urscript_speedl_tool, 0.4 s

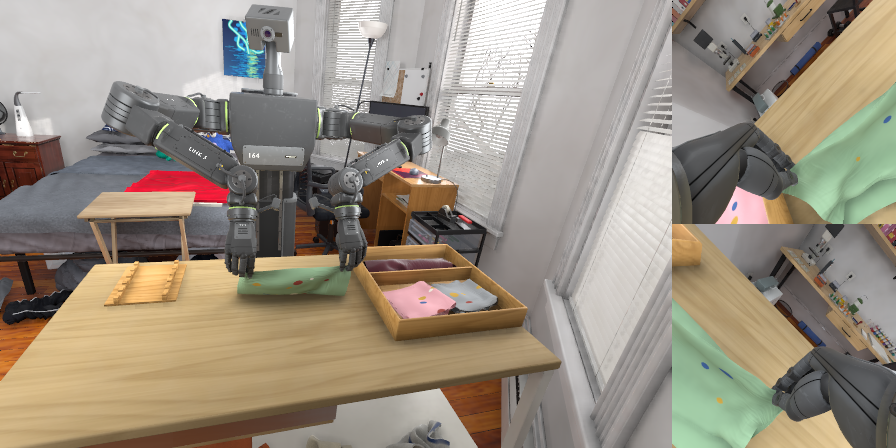R -169 398 667, -7 99 12, 25 14 -96, 0, tips 13 36 103, 19 44 106, 3 40 105, -10 38 102, -23 40 92. L 53 396 725, 1 99 14, -25 -14 96, 0, tips 13 -32 104, 18 -43 106, 3 -43 106, -11 -38 102, -23 -40 92. Base. Camera 499, 3 37 93, 100 -8 0

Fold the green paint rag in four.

speedl(in_tool([0.000, 0.056, 0.038, 0.11, 0.00, 0.00]), a=5) # right
rq_move(255) # right
set_thumb([0.000, 0.000, 0.000]) # right
set_index([0.000, 0.000, 0.000]) # right
set_middle([0.000, 0.000, 0.000]) # right
set_ring([0.000, 0.000, 0.000]) # right
set_little([0.000, 0.000, 0.000]) # right
speedl(in_tool([0.000, -0.056, 0.039, -0.10, 0.00, 0.01]), a=5) # left
rq_move(255) # left
set_thumb([0.000, 0.000, 0.000]) # left
set_index([0.000, 0.000, 0.000]) # left
set_middle([0.000, 0.000, 0.000]) # left
set_ring([0.000, 0.000, 0.000]) # left
set_little([0.000, 0.000, 0.000]) # left
set_base([0.000, 0.000, 0.000])
